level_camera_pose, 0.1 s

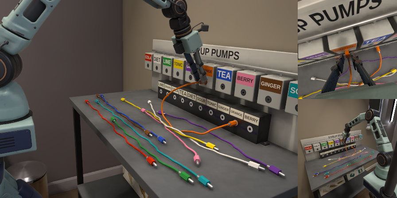R 203 179 990, 42 88 22, 47 0 -88, 27. Base. Camera 1221, 1 27 96, 100 -2 0
R551545498542588522547500412027 B500500500

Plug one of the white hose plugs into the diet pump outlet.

R547540495542588522547500412027
